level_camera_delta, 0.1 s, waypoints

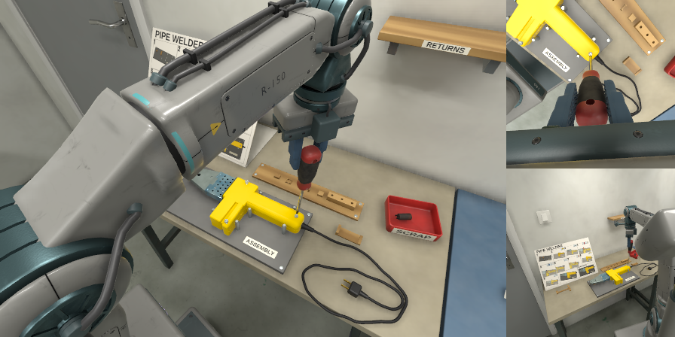R 81 337 327, 0 100 0, 95 0 32, 31. Camera 567, -2 74 67, 100 3 0

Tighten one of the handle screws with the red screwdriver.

R498499499500417500491
